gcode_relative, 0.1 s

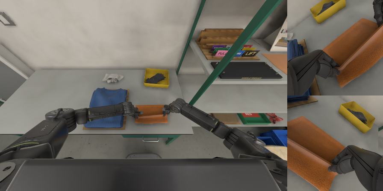R 437 -161 171, -34 16 -93, 94 5 -34, 0, tips 16 29 106, 18 42 105, 5 39 105, -10 38 102, -23 40 92. L 415 47 171, -34 -16 -93, -94 7 34, 0, tips 12 -35 105, 19 -44 106, 3 -40 107, -10 -38 102, -24 -40 91. Base. Head 0 54. Camera 126 -1 861, 58 0 -82, 0 -100 0

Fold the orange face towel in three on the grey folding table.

T1 G91 G1 X0.0 Y0.0 Z-0.4 A0.0 B0.0 C0.0 S0.2
T1 M100 (thumb) -1.5 -9.3 6.1
T1 M100 (index) 1.1 8.5 3.7
T1 M100 (middle) 0.2 6.5 2.2
T1 M100 (ring) -1.0 4.2 1.0
T1 M100 (little) -1.5 3.8 0.5
T2 M100 (thumb) -1.4 9.2 6.0
T2 M100 (index) 0.7 -7.9 5.0
T2 M100 (middle) -0.7 -6.5 2.5
T2 M100 (ring) -0.8 -4.8 0.6
T2 M100 (little) -1.2 -4.6 1.5
